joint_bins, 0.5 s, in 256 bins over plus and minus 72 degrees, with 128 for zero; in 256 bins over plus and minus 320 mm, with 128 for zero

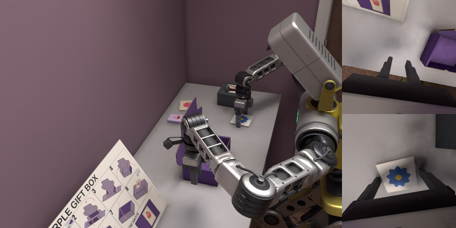R joints 107 73 -118 123 -92 77 -125, 350 -305 13, 0 0 -100, -11 -99 0, 105. L joints 120 61 -106 111 -73 95 -132, 397 274 161, 0 0 -100, 0 -100 0, 36. Torso joints 311. Base. Camera 132 1065 960, 33 -77 -55, -94 -34 -7

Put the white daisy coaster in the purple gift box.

128 128 128 128 128 128 128 208 128 128 128 128 128 128 128 83 128 128 128 128
